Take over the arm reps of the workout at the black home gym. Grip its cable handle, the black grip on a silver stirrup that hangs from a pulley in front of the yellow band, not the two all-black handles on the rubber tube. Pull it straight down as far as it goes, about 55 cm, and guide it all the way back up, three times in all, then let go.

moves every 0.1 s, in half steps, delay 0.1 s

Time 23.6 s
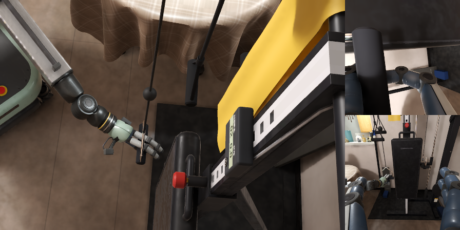C570 R389756307600507496497497400126t500425646i512574647m488574647e322755333 L514830336581539457466592518002t500479611i512460647m488458646e448798381

L502348500
L502348500
L500348500
L500350500
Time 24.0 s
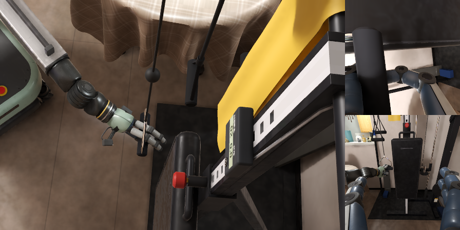C570 R389756307600507496497497400126t500425646i512574647m488574647e322755333 L514806336581539457466592518002t500479611i512460647m488458646e448777381

L500350500
L502350500
L502348500
L502348500
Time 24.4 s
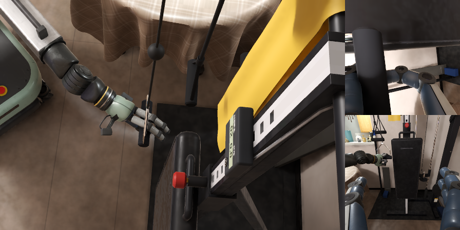C570 R389756307600507496497497400126t500425646i512574647m488574647e322755333 L514778336581539457466592518002t500478611i512460647m488458646e448757381

L502350500
L500350500
L500350500
L502350498
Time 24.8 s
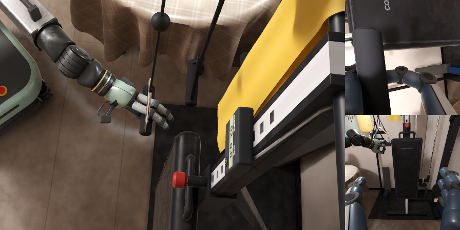C570 R389756307600507496497497400126t500425646i512574647m488574647e322755333 L514756336582538457466592518002t500479611i512460647m488458646e448736381

L502352498
L502362498
L500376498
L500402498
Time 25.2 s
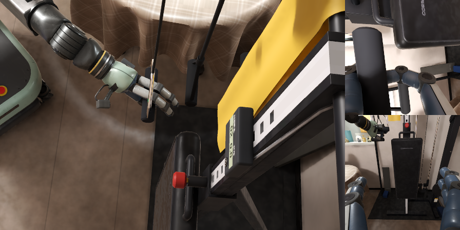C570 R389756307600507496497497400126t500425646i512574647m488574647e322755333 L514732336582538457466592518002t500479611i512460647m488458646e449715380

L500424498
L502450498
L502472498
L502492498
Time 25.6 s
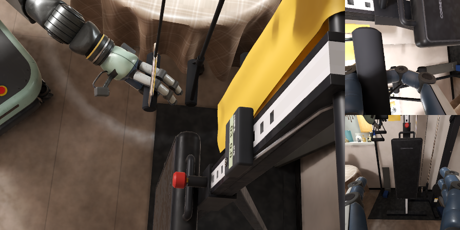C570 R389756307600507496497497400126t500425646i512574647m488574647e322755333 L514719336582539457466592518002t500478611i512460647m488458646e449705379

hold
hold
L500502500
hold
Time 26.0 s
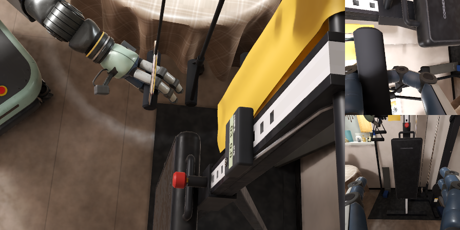C570 R390756307600507496497497400126t500425646i512574647m488574647e322755333 L514718336582538457467593518001t500479611i512462647m488460647e449705380

Li500502500m500504500
Lt500505509i500499500m500499500
Lt500518522i500499500m500499500
Lt500517518
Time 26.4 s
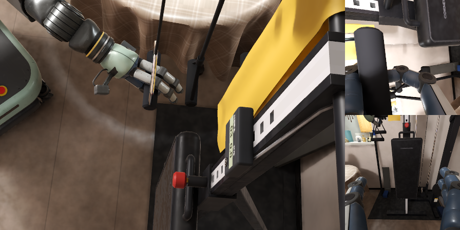C570 R389756307600507496497497400126t500425646i512574647m488574647e322755333 L514718336582538457467593518006t500483619i512461647m488459647e449705380

Lt500518514i500501500m500501500
Lt500517508i500501500
Lt500517507
Lt500517506
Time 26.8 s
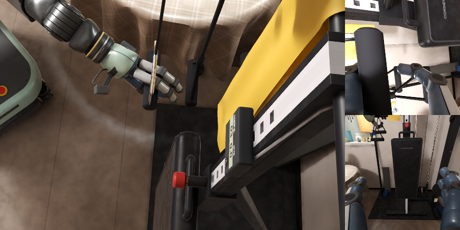C570 R390756307600507496497497400126t500425646i512574647m488574647e322755333 L514718336582537457467593518029t500505636i512461647m488458646e449705380

Lt500521506
Lt500528506
hold
hold
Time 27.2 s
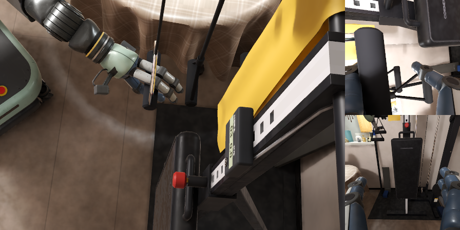C570 R390756307600507496497497400126t500425646i512574647m488574647e322755333 L514718336582537457467593518056t500533644i512461647m488458646e449705380

hold
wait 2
L493492503m500501500
L481478510
L463458519498500498500t500501500i500499500m500499500
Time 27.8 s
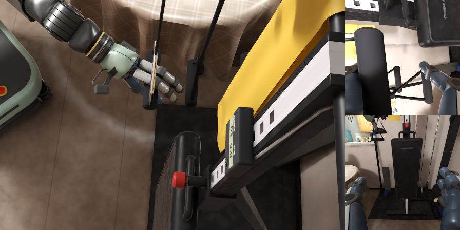C570 R390756307600507496497497400126t500425646i512574647m488574647e322755333 L514718336582538457467593518061t500538644i512461647m488459646e448705380

L444438529497500496500t500507500i500494500m500494500
L424428541497500494500t500515501i500486500m500487500
L410424550497500494500t500514501m500489500
L397428556497500494500m500493500
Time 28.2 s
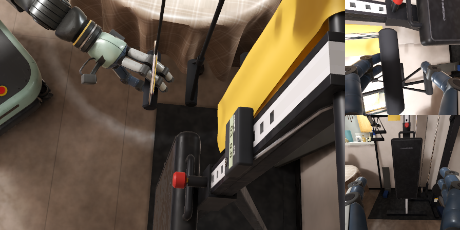C570 R390756307600507496497497400126t500425646i512574647m488574647e322755333 L505709341583535456469593517078t500547645i512453647m488451647e439698386

L391436560497500494500
L395450557497500494500t500502500
L404462553
L425476543
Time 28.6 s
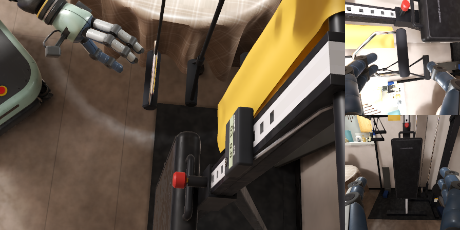C570 R390756307600507496497497400126t500425646i512574647m488574647e322755333 L489700349583532455472595515089t500554645i512448647m488447647e424693394

L443484531500500498500
L467492519500500498500
hold
hold
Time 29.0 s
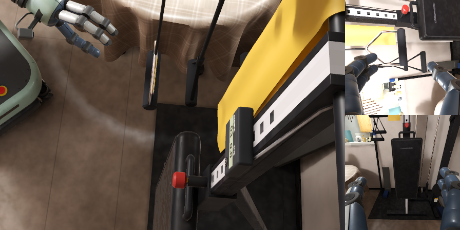C570 R390756307600507496497497400126t500425646i512574647m488574647e322755333 L480697354584531455473595515090t500554645i512448647m488447647e417693398

hold
hold
hold
hold
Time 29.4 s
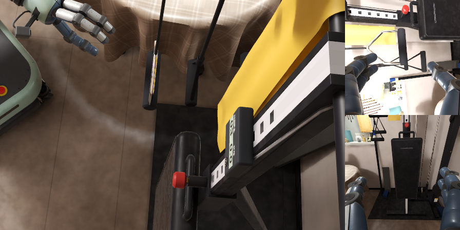C570 R390756307600507496497497400126t500425646i512574647m488574647e322755333 L480697354584531455473595515090t500554645i512448647m488447647e417693398

hold
hold
hold
hold
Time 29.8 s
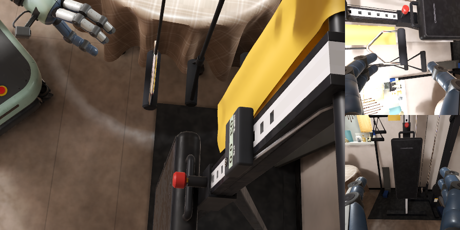C570 R390756307600507496497497400126t500425646i512574647m488574647e322755333 L480697354584531455473595515090t500554645i512448647m488447647e417693398

done
